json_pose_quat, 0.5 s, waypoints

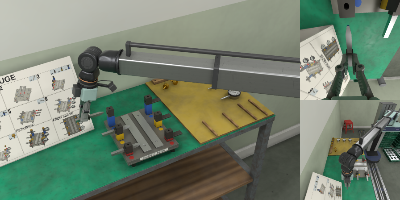R 895 -646 126, 26 0 -97, 2 100 0, 9. Base. Camera 1103 341 926, -35 -72 -60, -89 45 -3
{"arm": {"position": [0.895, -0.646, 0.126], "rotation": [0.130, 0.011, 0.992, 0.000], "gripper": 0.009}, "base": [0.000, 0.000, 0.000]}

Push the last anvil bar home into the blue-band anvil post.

{"arm": {"position": [0.884, -0.646, 0.119], "rotation": [0.131, 0.011, 0.991, -0.001], "gripper": 0.000}}
